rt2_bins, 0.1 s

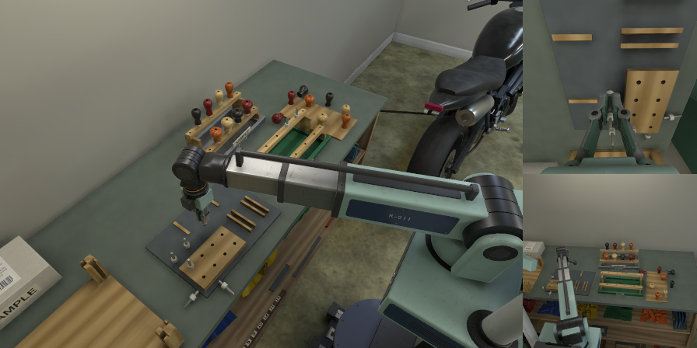R 676 252 943, 0 0 -100, -100 -1 0, 7. Base. Camera 210 593 1732, 40 -55 -74, -81 -58 -1

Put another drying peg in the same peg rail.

0 128 110 135 128 128 128 255 128 128 128
